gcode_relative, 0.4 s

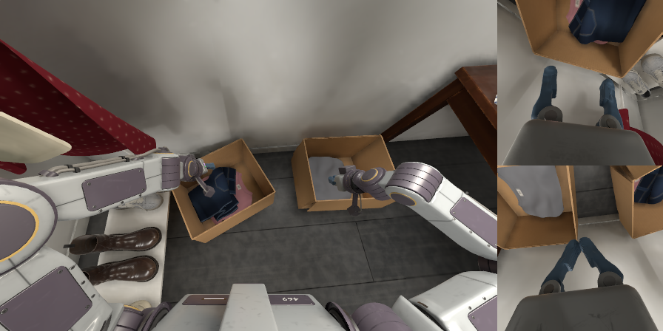R 378 -295 495, 33 8 -94, -26 97 0, 0. L 408 165 496, 29 -3 -96, -40 90 -15, 65. Base. Head 0 69. Camera 216 0 1045, 36 0 -93, 0 -100 0

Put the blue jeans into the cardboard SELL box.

M2
